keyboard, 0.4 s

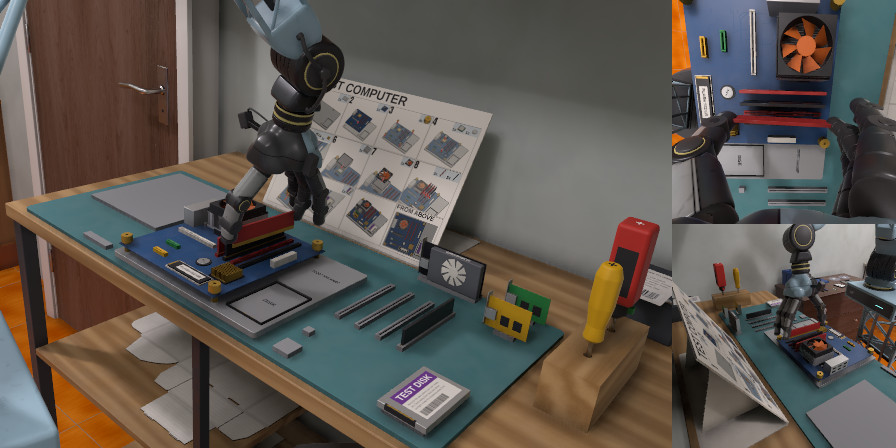R -81 416 983, -18 97 17, 67 0 74, 124, tips 0 -77 176, 30 95 176, 0 70 178, -30 95 176. Base. Camera 514, 3 39 92, 100 -8 0

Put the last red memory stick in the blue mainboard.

> a1 f8 w2 q1 x15
